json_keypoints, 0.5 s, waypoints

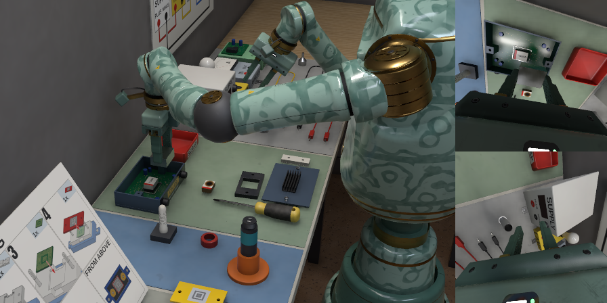R 416 -244 144, 50 0 -87, 87 -2 50, 35. L 552 74 95, 0 0 -100, -1 -100 0, 50. Base. Camera 55 1294 900, 23 -82 -52, -96 -27 1
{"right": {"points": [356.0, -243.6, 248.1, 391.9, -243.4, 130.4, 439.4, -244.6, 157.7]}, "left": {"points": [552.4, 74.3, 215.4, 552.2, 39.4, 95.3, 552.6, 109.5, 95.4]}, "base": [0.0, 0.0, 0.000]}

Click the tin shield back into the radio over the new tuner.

{"left": {"points": [572.6, 103.7, 198.1, 573.3, 74.4, 77.9, 572.9, 134.6, 78.4]}, "base": [0.0, 0.1, 0.000]}
